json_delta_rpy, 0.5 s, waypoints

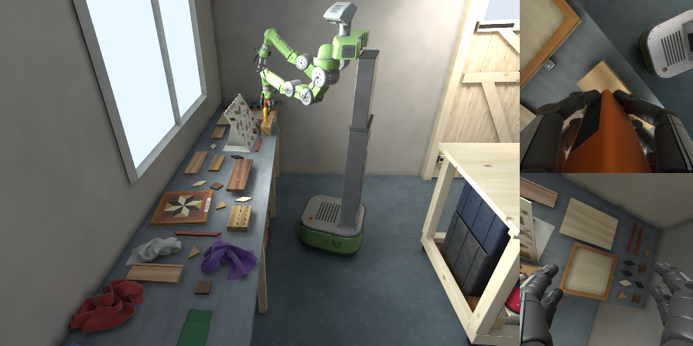R 704 -299 1239, 47 -8 -88, 54 -76 35, 122, tips 19 -69 147, 18 69 146, -18 69 147, -18 -69 147. L 566 -129 969, 0 0 -100, -90 44 0, 15, tips 19 15 144, 18 -16 145, -18 -20 146, -18 20 146. Base. Camera -271 1882 1729, 36 -78 -51, -92 -39 -5

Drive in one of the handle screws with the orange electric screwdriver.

{"right": {"position": {"x": -0.7, "y": 0.1, "z": 0.3}, "thumb": {"thumb_x": 0.0, "thumb_y": 0.5, "thumb_z": 0.0}, "index": {"index_x": 0.0, "index_y": 0.0, "index_z": 0.4}, "middle": {"middle_x": 0.0, "middle_y": -0.1, "middle_z": 0.1}, "ring": {"ring_x": 0.0, "ring_y": -0.1, "ring_z": -0.7}}, "left": {"position": {"x": 0.5, "y": 0.2, "z": 69.4}, "rotation": {"roll": -0.1, "pitch": 0.0, "yaw": 0.0}, "grip": 0.00, "thumb": {"thumb_x": -1.0, "thumb_y": -30.1, "thumb_z": -19.0}, "index": {"index_x": 0.0, "index_y": 43.0, "index_z": -32.0}, "middle": {"middle_x": 0.0, "middle_y": 49.0, "middle_z": -35.0}, "ring": {"ring_x": 0.0, "ring_y": -49.1, "ring_z": -35.0}}, "base": {"forward": 0.1, "left": 0.4, "turn_left": 0.0}}
